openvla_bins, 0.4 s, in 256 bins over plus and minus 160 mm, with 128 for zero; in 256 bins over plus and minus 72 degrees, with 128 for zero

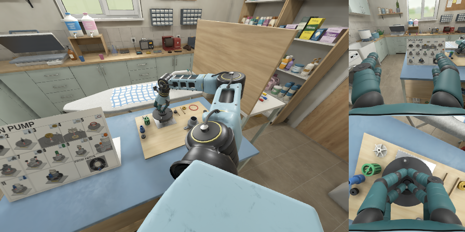R -90 -50 768, -22 57 79, 72 -46 53, 0, tips 19 -6 131, 19 7 131, -19 9 131, -19 -9 132. L -440 352 -59, -44 -55 71, 90 -25 37, 112, tips 19 66 131, 19 -66 131, -19 -66 131, -19 66 131. Base. Head -65 42. Camera 1423, 0 -74 -67

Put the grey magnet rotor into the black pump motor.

128 128 128 128 128 128 0 128 126 128 128 130 129 128 129 128 128 127 129 128 128 128 128 128 128 255 128 128 128 128 128 128 128 128 128 128 128 128 128 128 128 128 128
